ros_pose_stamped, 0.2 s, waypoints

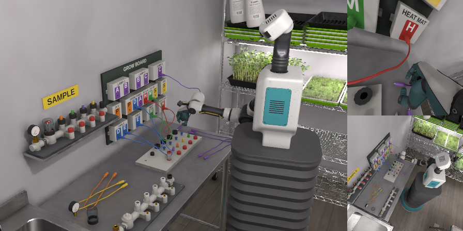R 508 -494 32, 12 10 -99, 69 -73 1, 14, tips 17 26 106, 17 68 108, 6 43 74, -10 40 66, -21 40 59. Base. Camera 24 1455 975, 24 -88 -40, -96 -26 0
pose: {position: {x: 0.5079, y: -0.4938, z: 0.0318}, orientation: {x: -0.927, y: -0.368, z: -0.073, w: 0.023}}
gripper: {position: 0.0144}
thumb: {thumb_x: 0.0169, thumb_y: 0.0261, thumb_z: 0.1063}
index: {index_x: 0.0171, index_y: 0.0677, index_z: 0.1076}
middle: {middle_x: 0.0064, middle_y: 0.0434, middle_z: 0.0740}
ring: {ring_x: -0.0097, ring_y: 0.0400, ring_z: 0.0658}
little: {little_x: -0.0210, little_y: 0.0396, little_z: 0.0592}
base: {forward: 0.0000, left: 0.0000, turn_left: 0.000}

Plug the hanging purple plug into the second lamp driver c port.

pose: {position: {x: 0.5143, y: -0.4929, z: 0.0282}, orientation: {x: -0.909, y: -0.414, z: -0.042, w: 0.017}}
gripper: {position: 0.0149}
thumb: {thumb_x: 0.0162, thumb_y: 0.0252, thumb_z: 0.1068}
index: {index_x: 0.0169, index_y: 0.0677, index_z: 0.1076}
middle: {middle_x: 0.0064, middle_y: 0.0434, middle_z: 0.0741}
ring: {ring_x: -0.0098, ring_y: 0.0399, ring_z: 0.0655}
little: {little_x: -0.0215, little_y: 0.0396, little_z: 0.0585}
base: {forward: 0.0002, left: -0.0001, turn_left: 0.000}
